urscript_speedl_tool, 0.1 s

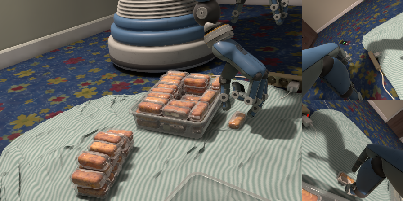R 238 479 850, -17 98 -10, 83 9 -54, 32, tips 26 35 198, 27 115 200, 11 70 120, -19 64 106. L 414 305 1284, 0 100 0, -87 0 49, 154, tips 26 17 196, 37 -167 198, 7 -168 200, -22 -169 194. Camera 546, -4 45 89, 100 9 0

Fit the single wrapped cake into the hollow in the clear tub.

speedl(in_tool([0.014, 0.004, 0.081, 0.00, 0.00, 0.00]), a=5) # right
rq_move(202) # right
set_thumb([0.000, 0.000, 0.000]) # right
set_index([0.000, 0.000, 0.000]) # right
set_middle([0.000, 0.000, 0.000]) # right
set_ring([0.000, 0.000, 0.000]) # right
speedl(in_tool([0.000, 0.000, 0.000, 0.00, 0.00, 0.00]), a=5) # left
rq_move(0) # left
set_thumb([0.000, 0.000, 0.000]) # left
set_index([0.000, 0.000, 0.000]) # left
set_middle([0.000, 0.000, 0.000]) # left
set_ring([0.000, 0.000, 0.000]) # left
